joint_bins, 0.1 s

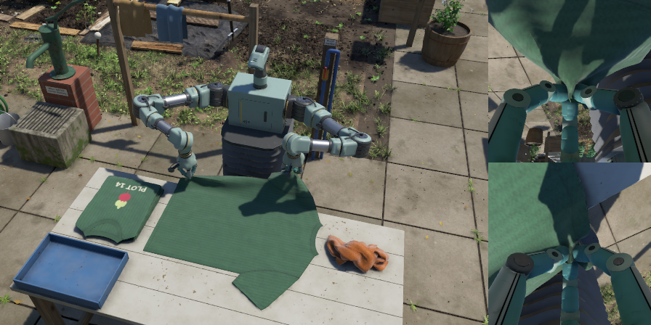R joints 102 51 -104 120 -112 102 5, 400 -239 45, -11 -1 -99, -86 -51 9, 3, tips 0 -8 146, 9 6 146, -7 5 146. L joints 99 53 -86 127 -103 126 -30, 302 235 123, -36 0 -93, 42 -89 -17, 2, tips 0 11 142, 8 -4 142, -7 -4 141. Torso joints 248. Base. Camera 1781 409 1523, -71 -19 -68, -27 96 1

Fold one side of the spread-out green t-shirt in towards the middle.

129 125 127 121 131 130 122 75 128 128 128 128 128 128 128 128 128 135 122 122 111 125 135 112 41 128 128 128 128 128 128 128 128 127 128 128 128 128
